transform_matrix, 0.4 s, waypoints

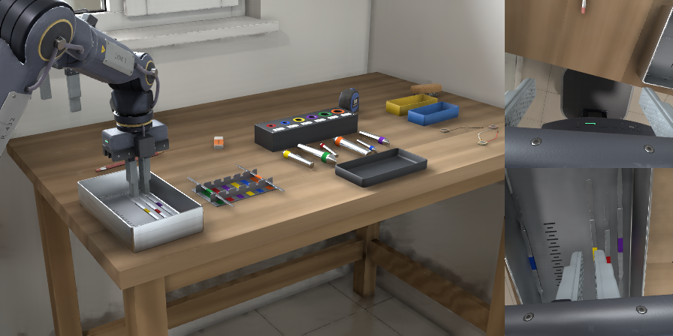R 467 -130 51, 0 0 -100, 99 -13 0, 11. L 437 88 185, 0 0 -100, 0 -100 0, 110. Camera -141 -1093 549, 63 68 -38, 73 -68 -1
right matrix: 0.130 0.991 -0.003 0.467 0.991 -0.130 0.003 -0.130 0.003 -0.003 -1.000 0.051; gripper: 0.011
left matrix: 1.000 0.000 -0.002 0.437 0.000 -1.000 0.001 0.088 -0.002 -0.001 -1.000 0.185; gripper: 0.110

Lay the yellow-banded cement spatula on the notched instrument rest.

right matrix: 0.127 0.992 -0.001 0.464 0.992 -0.127 0.004 -0.130 0.004 -0.002 -1.000 0.016
left matrix: 1.000 0.000 -0.001 0.437 0.000 -1.000 0.000 0.088 -0.001 0.000 -1.000 0.185
